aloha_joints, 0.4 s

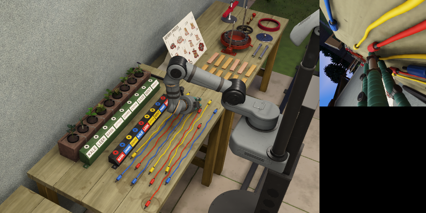R joints 0 -17 64 125 -90 67 -92, 450 -172 23, -8 -86 -50, 15 49 -86, 25. Torso joints 754. Base. Camera -120 1397 1417, 35 -67 -66, -87 -48 3
[-0.005, -0.300, 1.119, 2.181, -1.576, 1.162, -1.613, 0.20, 0.754, 0.000, 0.000, 0.000]

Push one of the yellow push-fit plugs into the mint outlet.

[0.003, -0.298, 1.136, 2.166, -1.587, 1.160, -1.608, 0.05, 0.754, 0.000, 0.000, 0.000]
